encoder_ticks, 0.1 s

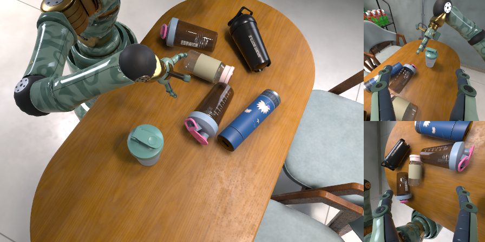R joints 121 68 -76 101 119 -83 124, 452 -208 244, 24 55 -80, 15 -84 -53, 83, tips 0 -50 96, 0 49 97. L joints 96 20 -30 125 -101 82 -64, 375 -49 345, 33 -87 -37, -93 -36 -1, 83, tips 0 50 96, 0 -49 97. Torso joints 92. Camera 597 -544 794, -14 39 -91, 90 44 4
3426,2826,1187,3196,3402,1100,3460,83,0,-50,96,0,49,97,3141,2276,1704,3466,898,2980,1321,83,0,50,96,0,-49,97,92

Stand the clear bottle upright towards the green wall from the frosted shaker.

3420,2680,1136,3109,3403,1065,3511,83,0,-49,96,0,49,97,3139,2276,1704,3468,897,2979,1322,83,0,50,96,0,-49,97,93
